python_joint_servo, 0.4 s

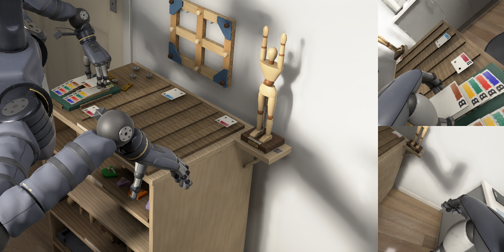R joints 108 108 -83 137 -83 73 -169, 341 -360 257, 0 0 -100, 94 34 0, 96, tips 15 -12 123, 21 106 124, 4 106 125, -13 107 122, -28 104 102. L joints 60 111 -89 102 138 -57 -94, 289 511 73, 0 0 -100, -49 87 0, 51, tips 15 -12 124, 24 -78 125, 7 -78 125, -10 -43 55, -22 -41 51. Torso joints 644. Base. Camera 126 -1453 1109, 21 82 -53, 97 -23 4
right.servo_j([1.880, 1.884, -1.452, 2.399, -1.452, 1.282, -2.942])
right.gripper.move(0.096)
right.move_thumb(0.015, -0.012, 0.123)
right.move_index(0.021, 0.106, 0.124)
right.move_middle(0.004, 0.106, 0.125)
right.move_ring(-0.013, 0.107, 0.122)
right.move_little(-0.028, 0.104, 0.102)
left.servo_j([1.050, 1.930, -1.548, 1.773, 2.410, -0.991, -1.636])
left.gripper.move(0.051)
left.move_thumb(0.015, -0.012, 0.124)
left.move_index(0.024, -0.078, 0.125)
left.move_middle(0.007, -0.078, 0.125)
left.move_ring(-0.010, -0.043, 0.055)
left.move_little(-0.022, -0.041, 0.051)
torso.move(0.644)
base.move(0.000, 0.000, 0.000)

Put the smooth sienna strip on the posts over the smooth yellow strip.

right.servo_j([1.880, 1.883, -1.452, 2.399, -1.452, 1.282, -2.941])
left.servo_j([1.051, 1.929, -1.549, 1.766, 2.413, -0.996, -1.642])
left.gripper.move(0.036)
left.move_thumb(0.016, -0.026, 0.123)
left.move_index(0.023, -0.072, 0.124)
left.move_middle(0.006, -0.072, 0.124)
left.move_ring(-0.010, -0.043, 0.056)
